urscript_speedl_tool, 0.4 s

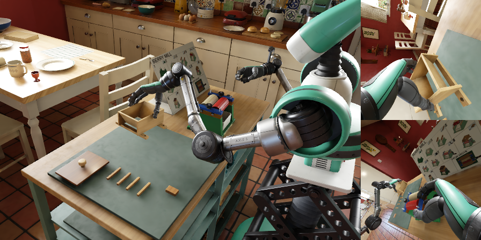R 345 529 1286, -45 12 -88, -87 14 47, 36, tips 15 21 124, 23 72 125, 6 72 125, -10 40 66, -22 39 59. L -115 568 983, -35 82 -46, 79 -1 -62, 96, tips 15 12 123, 21 -113 119, 4 -111 125, -12 -105 121, -28 -104 103. Base. Camera 738, 3 52 85, 100 -5 0

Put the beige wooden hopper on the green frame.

speedl(in_tool([0.000, 0.000, 0.000, 0.00, 0.00, 0.00]), a=5) # right
rq_move(159) # right
set_thumb([0.000, 0.000, 0.000]) # right
set_index([0.000, 0.000, 0.000]) # right
set_middle([0.000, 0.000, 0.000]) # right
set_ring([0.000, 0.000, 0.000]) # right
set_little([0.000, 0.000, 0.000]) # right
speedl(in_tool([0.072, 0.023, -0.218, 0.38, 0.00, 0.59]), a=5) # left
rq_move(7) # left
set_thumb([0.000, 0.000, 0.000]) # left
set_index([0.000, 0.000, 0.000]) # left
set_middle([0.000, 0.000, 0.000]) # left
set_ring([0.000, 0.000, 0.000]) # left
set_little([0.000, 0.000, 0.000]) # left
set_base([0.000, 0.000, 0.000])
